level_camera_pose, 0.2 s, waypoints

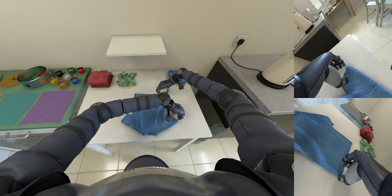R 126 609 497, 0 100 -1, -100 0 2, 31, tips 15 24 125, 21 69 126, 4 70 125, -12 70 121, -27 73 109. L 191 609 290, 0 100 0, -100 0 -1, 34, tips 15 -22 124, 21 -71 126, 4 -71 125, -12 -71 122, -27 -74 109. Base. Camera 652, 0 80 60, 100 0 0
R531652374500600499400500502031t500500500i500500500m500500500r500500500l500500500 L548652322500600500400500499034t500500500i500500500m500500500r500500500l500500500 B500500500

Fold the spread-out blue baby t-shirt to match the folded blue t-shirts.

R532656374500600499400500502031l500501500 L547656322500600500400500499033i500500499m500502500r500499500
